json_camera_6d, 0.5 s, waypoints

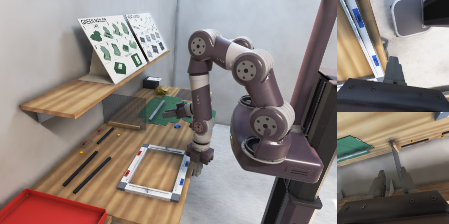R -11 11 1227, -89 17 43, -36 34 -87, 36. L 117 242 904, -4 90 44, 79 30 -54, 0. Base. Camera 681, 4 -90 -44
{"right": {"position": [-0.011, 0.011, 1.227], "rotation": [0.292, 0.926, 0.239, -0.360, 0.338, -0.870], "gripper": 0.036}, "left": {"position": [0.117, 0.242, 0.904], "rotation": [0.616, -0.322, 0.719, 0.786, 0.296, -0.542], "gripper": 0.000}, "base": [0.000, 0.000, 0.000]}

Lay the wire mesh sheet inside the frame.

{"right": {"position": [-0.091, -0.015, 1.242], "rotation": [-0.050, 0.896, 0.441, -0.257, 0.415, -0.873], "gripper": 0.036}, "left": {"position": [0.117, 0.242, 0.905], "rotation": [0.616, -0.322, 0.719, 0.787, 0.296, -0.542], "gripper": 0.000}, "base": [0.000, 0.000, 0.000]}
